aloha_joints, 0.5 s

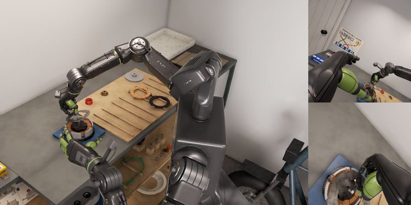R joints -66 146 54 83 93 -69 72, 563 -241 97, -30 8 -95, 84 -45 -30, 4, tips 18 33 106, 18 59 108, 7 44 69, -10 41 62, -21 40 56. L joints 23 46 -2 140 65 -50 80, 408 108 304, 16 -96 -24, -97 -10 -24, 96, tips 15 12 123, 21 -106 124, 4 -106 125, -13 -107 122, -28 -104 102. Torso joints 381. Base. Camera 135 987 1107, 4 -81 -58, -99 -11 9
[0.402, 0.799, -0.042, 2.447, 1.127, -0.875, 1.404, 1.00, 0.015, 0.012, 0.123, 0.021, -0.106, 0.124, 0.004, -0.106, 0.125, -0.013, -0.107, 0.122, -0.028, -0.104, 0.102, -1.154, 2.543, 0.945, 1.444, 1.618, -1.197, 1.255, 0.04, 0.018, 0.033, 0.106, 0.018, 0.059, 0.108, 0.007, 0.044, 0.069, -0.010, 0.041, 0.062, -0.021, 0.040, 0.056, 0.381, 0.000, 0.000, 0.000]

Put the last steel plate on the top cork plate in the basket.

[0.403, 0.799, -0.043, 2.445, 1.127, -0.874, 1.403, 1.00, 0.015, 0.012, 0.123, 0.021, -0.106, 0.124, 0.004, -0.106, 0.125, -0.013, -0.107, 0.122, -0.028, -0.104, 0.102, -1.153, 2.535, 0.942, 1.451, 1.613, -1.192, 1.256, 0.00, 0.018, 0.035, 0.104, 0.019, 0.057, 0.107, 0.007, 0.044, 0.069, -0.010, 0.041, 0.062, -0.021, 0.040, 0.056, 0.381, 0.000, 0.000, 0.000]
